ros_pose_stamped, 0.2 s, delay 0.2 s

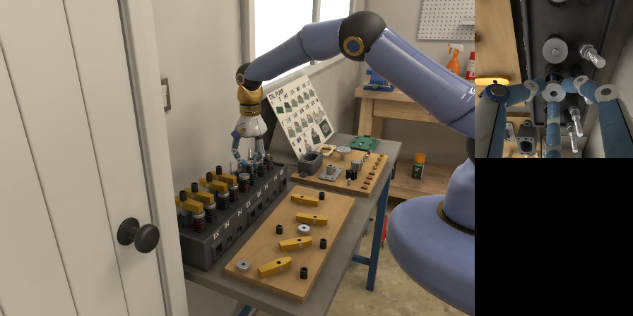R 630 -26 152, 1 -2 -100, 90 -44 1, 23, tips 0 -20 145, 17 10 145, -18 10 146. Base. Camera 141 823 594, 49 -77 -40, -85 -52 -3
pose: {position: {x: 0.6304, y: -0.0259, z: 0.1521}, orientation: {x: 0.849, y: 0.529, z: -0.002, w: 0.008}}
gripper: {position: 0.0234}
thumb: {thumb_x: 0.0000, thumb_y: -0.0195, thumb_z: 0.1454}
index: {index_x: 0.0168, index_y: 0.0098, index_z: 0.1453}
middle: {middle_x: -0.0175, middle_y: 0.0099, middle_z: 0.1455}
base: {forward: 0.0000, left: 0.0000, turn_left: 0.000}

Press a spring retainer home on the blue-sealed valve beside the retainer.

pose: {position: {x: 0.6303, y: -0.0251, z: 0.1350}, orientation: {x: 0.849, y: 0.528, z: -0.001, w: 0.008}}
gripper: {position: 0.0089}
thumb: {thumb_x: 0.0000, thumb_y: -0.0052, thumb_z: 0.1385}
index: {index_x: -0.0011, index_y: 0.0008, index_z: 0.1354}
middle: {middle_x: 0.0025, middle_y: -0.0020, middle_z: 0.1336}
base: {forward: 0.0001, left: -0.0001, turn_left: 0.000}
